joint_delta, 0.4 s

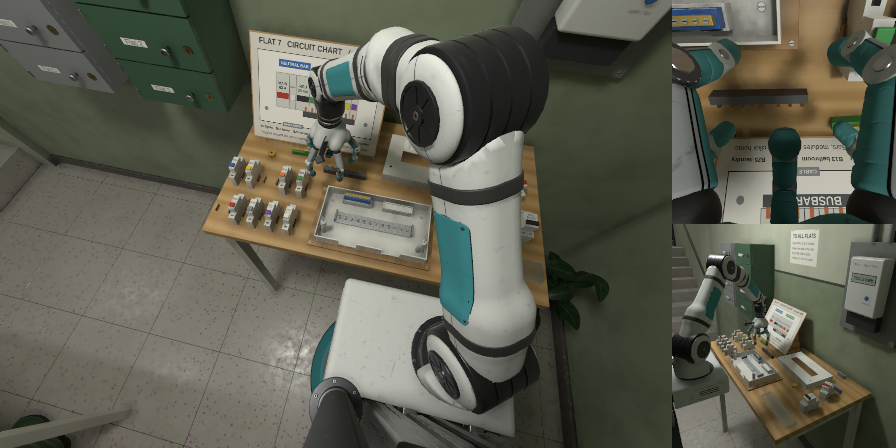R joints -36 33 95 0 52 2, 517 336 103, 0 -1 -100, 82 57 -1, 80, tips 0 -65 147, 62 -20 147, 34 47 147, 13 -17 93, -55 -18 147. Torso joints 685. Base. Camera 3 203 760, 43 10 -90, 23 -97 0

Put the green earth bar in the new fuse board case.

R468647265501588509500t500500500i500500500m499501500r500500500l500500500 B500500500
